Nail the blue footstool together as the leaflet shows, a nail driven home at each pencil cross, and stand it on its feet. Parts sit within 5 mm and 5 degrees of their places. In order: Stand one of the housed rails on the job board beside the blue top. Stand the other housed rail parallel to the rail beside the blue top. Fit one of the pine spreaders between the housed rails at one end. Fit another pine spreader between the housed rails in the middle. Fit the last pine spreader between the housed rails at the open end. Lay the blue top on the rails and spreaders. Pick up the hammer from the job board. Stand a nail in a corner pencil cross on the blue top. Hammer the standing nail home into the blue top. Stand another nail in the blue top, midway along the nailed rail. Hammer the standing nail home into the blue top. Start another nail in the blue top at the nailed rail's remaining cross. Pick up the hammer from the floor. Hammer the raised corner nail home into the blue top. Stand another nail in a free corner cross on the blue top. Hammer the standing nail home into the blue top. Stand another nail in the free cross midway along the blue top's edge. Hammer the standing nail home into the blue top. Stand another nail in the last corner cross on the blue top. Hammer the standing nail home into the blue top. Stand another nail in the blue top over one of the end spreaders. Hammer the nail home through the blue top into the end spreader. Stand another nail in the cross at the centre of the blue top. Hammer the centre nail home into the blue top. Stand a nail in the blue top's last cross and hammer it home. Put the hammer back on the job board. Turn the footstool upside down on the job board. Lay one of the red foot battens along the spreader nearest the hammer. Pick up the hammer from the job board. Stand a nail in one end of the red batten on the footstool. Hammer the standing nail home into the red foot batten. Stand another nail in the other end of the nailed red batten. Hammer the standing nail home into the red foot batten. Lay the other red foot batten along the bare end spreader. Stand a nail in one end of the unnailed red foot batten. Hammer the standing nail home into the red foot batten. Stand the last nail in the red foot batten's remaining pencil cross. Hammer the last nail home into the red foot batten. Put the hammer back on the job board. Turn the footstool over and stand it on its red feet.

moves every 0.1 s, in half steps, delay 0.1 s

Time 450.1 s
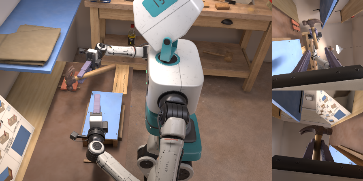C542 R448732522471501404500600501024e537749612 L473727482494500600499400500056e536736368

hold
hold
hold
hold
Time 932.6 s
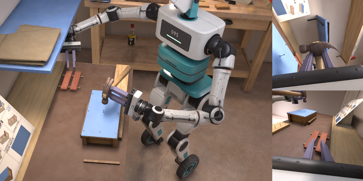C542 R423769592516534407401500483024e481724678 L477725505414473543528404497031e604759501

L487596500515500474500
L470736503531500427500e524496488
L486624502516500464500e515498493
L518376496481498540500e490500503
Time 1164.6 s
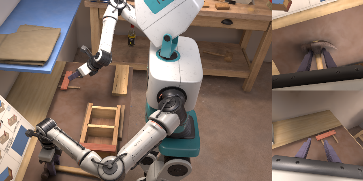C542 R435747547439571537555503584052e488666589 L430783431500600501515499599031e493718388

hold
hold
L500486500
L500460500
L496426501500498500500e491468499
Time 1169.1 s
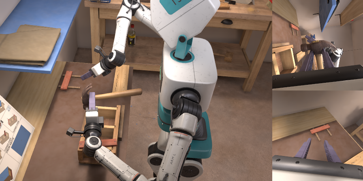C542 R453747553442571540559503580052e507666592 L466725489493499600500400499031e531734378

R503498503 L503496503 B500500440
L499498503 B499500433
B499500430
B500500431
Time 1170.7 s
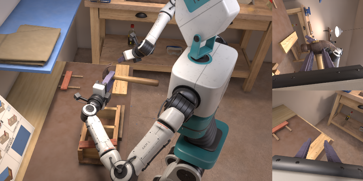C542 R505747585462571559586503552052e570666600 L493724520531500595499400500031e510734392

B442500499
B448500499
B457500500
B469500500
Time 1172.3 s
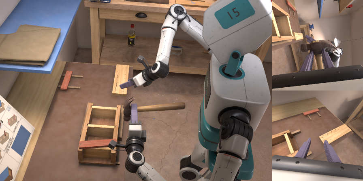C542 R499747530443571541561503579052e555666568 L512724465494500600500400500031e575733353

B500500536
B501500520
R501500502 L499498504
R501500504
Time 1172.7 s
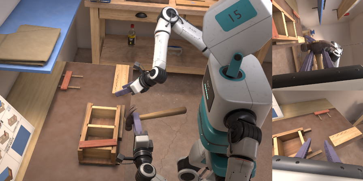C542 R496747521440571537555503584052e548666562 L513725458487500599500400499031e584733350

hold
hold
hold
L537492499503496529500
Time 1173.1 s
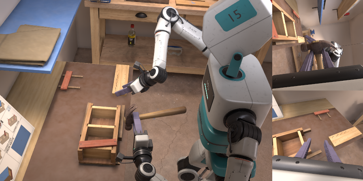C542 R496747521440571537555503583052e548666563 L513724458487499599500400499031e584734350

L577486497504492558500e577498478
L596482497505492568500
L589482497504492578500e598544513
L583482497506488599500e606584550
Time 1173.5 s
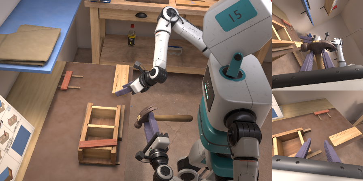C542 R496746521440571537555503583052e549666563 L530721457483490598548412499031e603737348

L577482497508486611500e602598577
L573482498507486613500e586592592
L552488498506490584500e555564573
L523494501504496539510
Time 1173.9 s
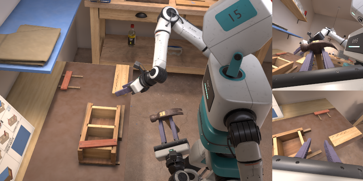C542 R496747521440571537555503583052e548666563 L545719456487474596595470505031e621754364

L504498501
hold
hold
L503498501
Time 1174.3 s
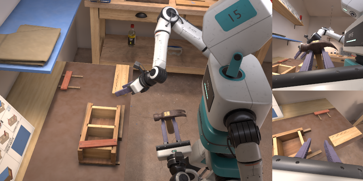C542 R496747521440571537555503583052e548666563 L545719456488473596596474505042e621755365

L501498502500500500500
L501498502500500500460
L500498500500500500460
hold
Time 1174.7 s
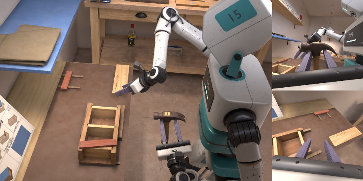C542 R496747521440571537555503583052e548666563 L545719456488474596596474505039e621755365

hold
hold
L484502503499504471500
L455506504497510423500
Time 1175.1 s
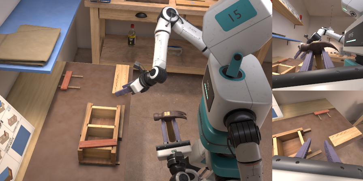C542 R496747521440571537555503583052e548666563 L544719457487475596594465504031e620754363

L434512504495514392500e420418414
L423514503495516386500e399404419
L415516502495514397500e394432456
L404514501495510411500e399480499
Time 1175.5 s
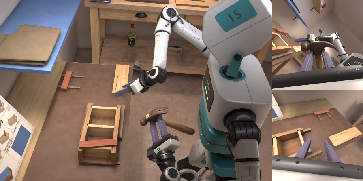C542 R496747521440571537555503583052e548666563 L528722457485491598540408498031e600737349

L398514503496508422500e400516530
L424508505497506444500e427522534
L465500503
L496498501501498496500
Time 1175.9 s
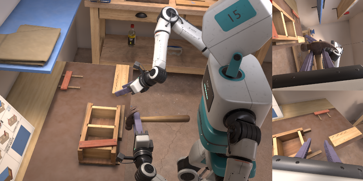C542 R496747521440571537555503583052e548666563 L513725458488500599500400500031e584740354

L502498499
hold
R500486500
R500460500
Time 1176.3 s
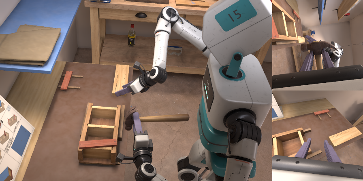C542 R496746521440571537555503583052e549666563 L513725458487500599499400500031e585740354

R502444499
R501442502
R501458502
R500482500
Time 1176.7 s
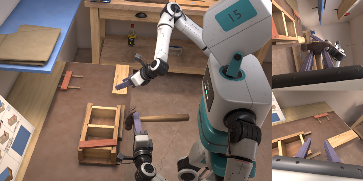C542 R496735521440571537555503584052e552661565 L513725458487500599500400500031e585740354

hold
R500500500
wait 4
R501504497501498496500
R503508495499496492500
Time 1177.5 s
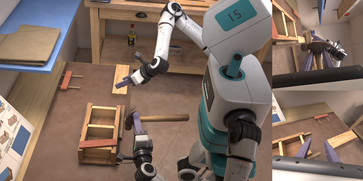C542 R496734521440571537555503584052e552661565 L513725458487500599500400500031e585740354

R502510493499494490500
R503514491500492485500e495518510
R505518488498488482500e492528513
R505520488498486480500e493530517
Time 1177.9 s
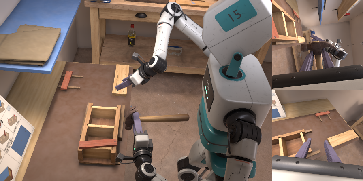C542 R497737519445577534550498586052e551664567 L513725458487500599499400500031e585740354

R505520488497484478500e493532517
R506522486496482474500e491540518
R506524486493478471500e494540521
R506526486491476471500e497542522
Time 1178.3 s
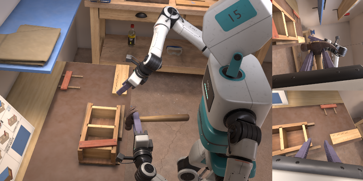C542 R498742516457586525538492592052e550672571 L513725458487500599500400500031e585740354

R506524486488472470500e497548524
R506524486487470471500e500550527
R507524487483468472500e502554527
R505522490479466473500e505560528
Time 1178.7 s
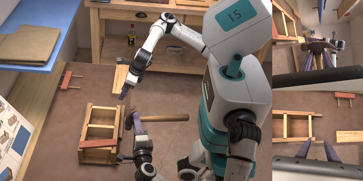C542 R499747513473596509516495599052e549683576 L513725458487500599500400500031e585740354

R503520495473464475500e509556529
R502518499470462478500e513556529
R501514502467462483500e515560529
R497512509465464490500e519558527
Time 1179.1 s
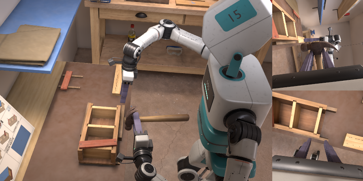C542 R499751513492598484489515598052e552696582 L513725458487500599499400500031e585740354

R493512517463464495500e524556528
R491512524460466500500e525556526
R489508531459468504500e532550528
R487506540459472511500e536550526
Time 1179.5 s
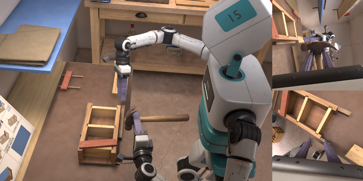C542 R497754517503590457465542584052e558708588 L513725458487500599499400500031e585740354

R485508547459476517500e538548526
R484508555463480522500e539542525
R485506564465484528500e541538525
R486506569468488531500e543534524
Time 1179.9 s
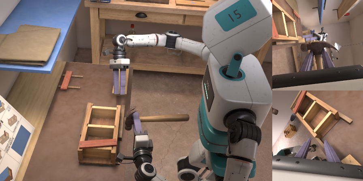C542 R494755528501574433445557561052e566717593 L513725458487500599499400500031e585740354

R487506578471492534500e543528522
R488506581476496537500e540524521
R491506583480498538500e541520518
R495506583485500538500e541518516
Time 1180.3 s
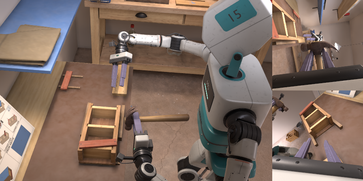C542 R491756545488557419428551547052e576723598 L513725458487500599500400500031e585740354

R498504587489504539500e541514518
R500504586493506538500
R501502582496506535500
R503500577500506532500
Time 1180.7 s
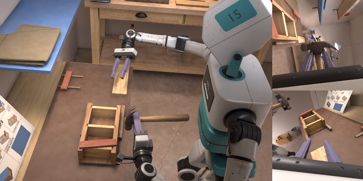C542 R491757564471545415417533546052e584725601 L513725458487500599500400500031e585740354

R506500572501506531500
R507500567503508529500
R506500559503508524500
R508498550504506520500
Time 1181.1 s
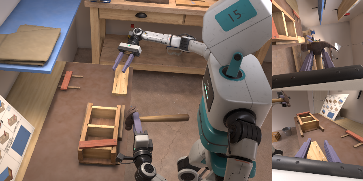C542 R492757579457538418415513550052e590725604 L513725458487500599500400500031e585740354

R506498540503504516500
R506498532504504513500
R505500522503502510500
R502500514502502506500
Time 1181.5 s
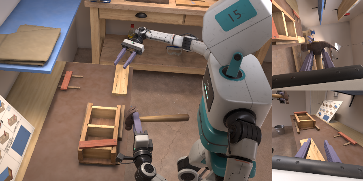C542 R493757587450535421416501553052e592725604 L513725458487500599500400500031e585740354

hold
hold
hold
R502522499499500498486
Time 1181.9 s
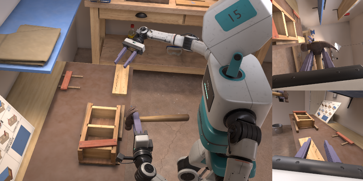C542 R493757589449534421416500554052e593725605 L513725458487500599500400500031e585740354

R502546499499500498472
R502558499500498500500
R500554500
R500532500
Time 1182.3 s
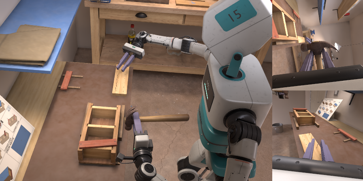C542 R494768589450534420415500553024e589730601 L513725458487500599499400500031e585740354

hold
hold
hold
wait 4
R501500502
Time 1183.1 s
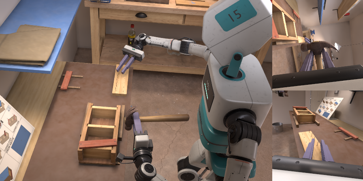C542 R494769589450534421415500553024e588730601 L513725458487500599500400500031e585740354

hold
hold
hold
L500486500503494549500
L498476501506488597500
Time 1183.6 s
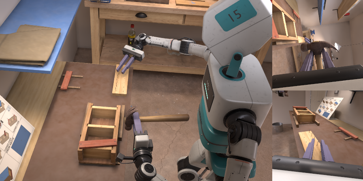C542 R494769589450534421415500553024e588730601 L513724458487499599504400500031e586743355

L500476500507486613500
L500480500505484614500e518574570
L500484500505484614500e507564575
L502484499506486605500e497554576
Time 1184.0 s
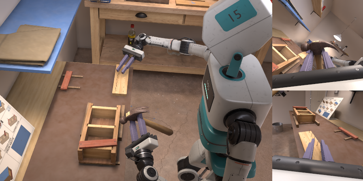C542 R494769589450534420415500553024e588730601 L513720458484482597578438501031e590759370

L502490499504492566500
L501494502501496523510
L501496502
hold
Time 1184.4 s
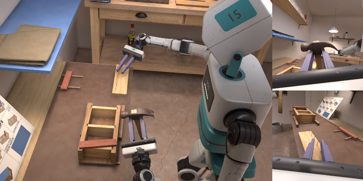C542 R494769589450534421415500553024e588730601 L513719458488474596596474505031e589763376

hold
L500496500502500499460
L503498501502500499460
L501498502
